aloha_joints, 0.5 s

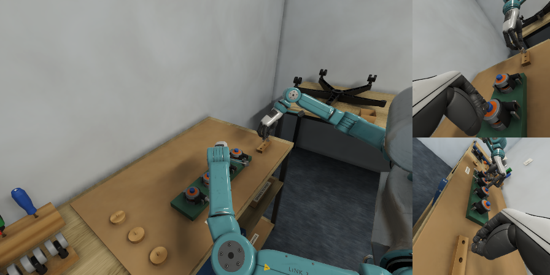R joints 91 52 -46 83 93 -80 -42, 656 -300 92, 14 -3 -99, 43 90 3, 1, tips 15 38 125, 22 54 126, 3 55 125. L joints 98 20 -64 78 74 -49 3, 710 -22 95, 16 -33 -93, -61 71 -35, 0, tips 21 -44 80, 17 -47 124, 6 -44 75. Torso joints 73. Base. Camera 325 536 630, 55 -65 -53, -78 -62 -4
[1.705, 0.349, -1.113, 1.358, 1.294, -0.861, 0.052, 0.00, 0.021, -0.044, 0.080, 0.017, -0.047, 0.124, 0.006, -0.044, 0.075, 1.595, 0.912, -0.801, 1.453, 1.620, -1.401, -0.735, 0.02, 0.015, 0.038, 0.125, 0.022, 0.054, 0.126, 0.003, 0.055, 0.125, 0.073, 0.000, 0.000, 0.000]

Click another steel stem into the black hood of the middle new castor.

[1.694, 0.344, -1.124, 1.346, 1.292, -0.863, 0.042, 0.00, 0.021, -0.044, 0.080, 0.016, -0.050, 0.125, 0.006, -0.044, 0.074, 1.541, 0.954, -0.828, 1.836, 1.414, -1.229, -0.702, 0.00, 0.015, 0.045, 0.122, 0.021, 0.049, 0.124, 0.004, 0.052, 0.124, 0.073, 0.000, 0.000, 0.000]
